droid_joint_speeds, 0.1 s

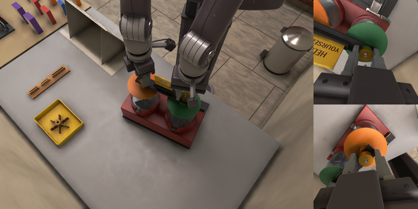R joints -6 28 36 99 1 18 54, 403 -154 1080, -1 0 -100, -75 -66 1, 39. L joints -28 35 36 79 0 30 -149, 432 -5 1079, -1 0 -100, -6 100 0, 30. Torso joints 948. Base. Camera 756 -5 1667, -42 -12 -90, -27 96 0

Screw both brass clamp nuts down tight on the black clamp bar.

[-0.02, 0.01, 0.00, -0.02, -0.09, 0.03, -1.61, 0.58, 0.00, 0.00, 0.00, 0.00, 0.00, 0.00, 0.00, 0.77, 0.000, 0.000, 0.000, 0.00]
